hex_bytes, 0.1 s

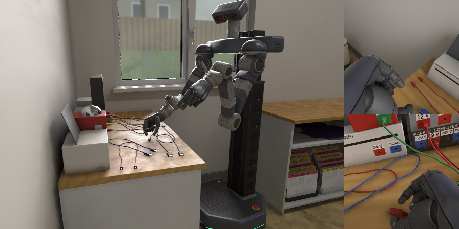R -113 381 1164, -6 68 -73, -100 0 8, 12, tips 15 28 124, 15 67 125, 7 43 74, -10 41 66, -21 39 59. L 34 180 956, -71 68 16, 22 1 98, 18, tips 15 -24 124, 15 -71 125, 6 -43 74, -10 -40 66, -21 -39 60. Base. Camera 1175, 0 23 97, 100 0 0

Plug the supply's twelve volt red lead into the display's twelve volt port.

7D7814833800800800EAB8008008008017F2800800800800800800800800800800800800800800800800CE5800800800800800800800800800800800800800800800800800800
